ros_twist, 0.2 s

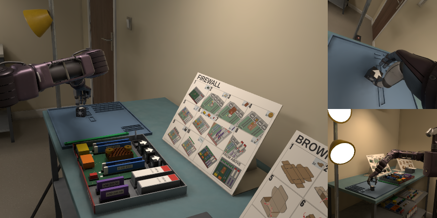R 599 11 66, 0 0 -100, 95 31 0, 41, tips 13 13 105, 20 66 106, 5 66 106, -8 34 55, -18 32 50. Base. Camera -485 -886 554, 86 38 -34, 42 -91 4

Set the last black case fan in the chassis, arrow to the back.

twist: {linear: {x: 0.005, y: 0.001, z: -0.018}, angular: {x: -0.04, y: 0.00, z: 0.00}}
gripper: {position: 0.040}
thumb: {thumb_x: 0.000, thumb_y: 0.000, thumb_z: 0.000}
index: {index_x: 0.000, index_y: 0.000, index_z: 0.000}
middle: {middle_x: 0.000, middle_y: 0.000, middle_z: 0.000}
ring: {ring_x: 0.000, ring_y: 0.000, ring_z: 0.000}
little: {little_x: 0.000, little_y: 0.000, little_z: 0.000}
cmd_vel: {linear: {x: 0.000, y: 0.000}, angular: {z: 0.00}}
